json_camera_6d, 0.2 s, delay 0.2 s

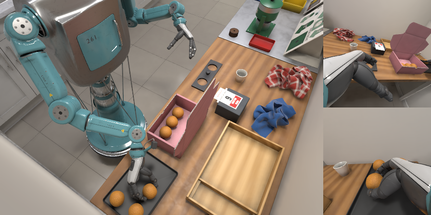R -47 317 850, 57 79 23, -67 61 -41, 48, tips 15 15 124, 21 78 126, 4 78 125. L 92 -280 1119, -39 92 6, -91 -40 13, 96, tips 15 12 123, 21 -106 124, 4 -106 125. Base. Camera 909, -1 -57 -82
{"right": {"position": [-0.047, 0.317, 0.850], "rotation": [0.465, -0.083, -0.881, -0.675, 0.611, -0.414], "gripper": 0.048, "thumb": [0.015, 0.015, 0.124], "index": [0.021, 0.078, 0.126], "middle": [0.004, 0.078, 0.125]}, "left": {"position": [0.092, -0.280, 1.119], "rotation": [-0.145, 0.005, -0.989, -0.908, -0.397, 0.131], "gripper": 0.096, "thumb": [0.015, 0.012, 0.123], "index": [0.021, -0.106, 0.124], "middle": [0.004, -0.106, 0.125]}, "base": [0.000, 0.000, 0.000]}

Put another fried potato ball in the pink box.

{"right": {"position": [-0.050, 0.292, 0.829], "rotation": [0.484, -0.030, -0.874, -0.668, 0.633, -0.392], "gripper": 0.032, "thumb": [0.015, 0.019, 0.124], "index": [0.021, 0.075, 0.125], "middle": [0.004, 0.077, 0.125]}, "left": {"position": [0.092, -0.280, 1.119], "rotation": [-0.145, 0.005, -0.989, -0.908, -0.397, 0.131], "gripper": 0.096, "thumb": [0.015, 0.012, 0.123], "index": [0.021, -0.106, 0.124], "middle": [0.004, -0.106, 0.125]}, "base": [0.000, 0.000, 0.000]}
